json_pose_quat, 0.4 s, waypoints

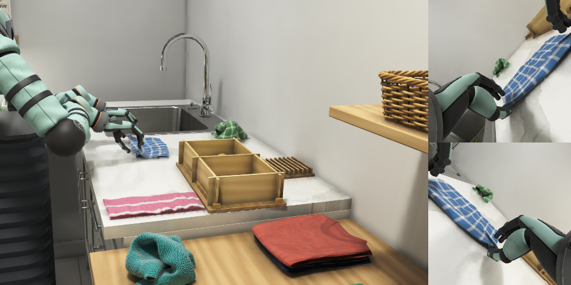R 410 -68 33, 41 -3 -91, 91 -7 42, 24, tips 13 21 104, 18 58 106, 3 58 105. L 425 117 32, 42 -4 -91, -90 9 -42, 25, tips 13 -21 104, 18 -57 105, 3 -58 105. Base. Camera 167 -1450 443, 33 90 -27, 94 -34 3
{"right": {"position": [0.410, -0.068, 0.033], "rotation": [0.155, 0.717, 0.664, 0.146], "gripper": 0.024, "thumb": [0.013, 0.021, 0.104], "index": [0.018, 0.058, 0.106], "middle": [0.003, 0.058, 0.105]}, "left": {"position": [0.425, 0.117, 0.032], "rotation": [0.145, -0.654, 0.725, -0.157], "gripper": 0.025, "thumb": [0.013, -0.021, 0.104], "index": [0.018, -0.057, 0.105], "middle": [0.003, -0.058, 0.105]}, "base": [0.000, 0.000, 0.000]}

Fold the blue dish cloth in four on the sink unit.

{"right": {"position": [0.401, -0.067, 0.051], "rotation": [0.020, 0.732, 0.681, 0.020], "thumb": [0.013, 0.021, 0.105], "index": [0.018, 0.058, 0.105], "middle": [0.004, 0.057, 0.105]}, "left": {"position": [0.416, 0.117, 0.049], "rotation": [0.018, -0.669, 0.743, -0.020], "thumb": [0.013, -0.020, 0.104]}}
